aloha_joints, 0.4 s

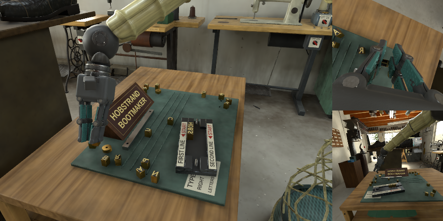R joints 109 -13 39 54 -7 -46 115, 883 327 92, -1 50 -87, 100 3 1, 17. Torso joints 499. Base. Camera 584 729 432, 22 -84 -50, -97 -25 0
[1.902, -0.227, 0.677, 0.945, -0.119, -0.801, 2.004, 0.15, 0.499, 0.000, 0.000, 0.000]

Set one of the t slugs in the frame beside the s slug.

[2.072, -0.099, 0.705, 1.390, -0.137, -0.589, 2.008, 0.10, 0.497, 0.000, 0.000, 0.000]
